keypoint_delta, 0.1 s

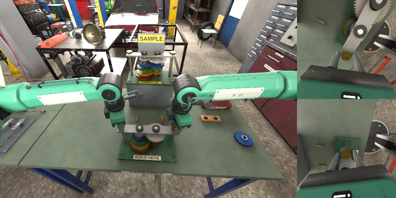R 113 435 289, 0 100 1, 20 1 -98, 40. L -118 436 300, 0 100 0, 25 0 -97, 40. Base. Camera 606, 0 68 73, 100 0 0

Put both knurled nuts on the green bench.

R500500500499500500500500500 L500500499500500502499500502
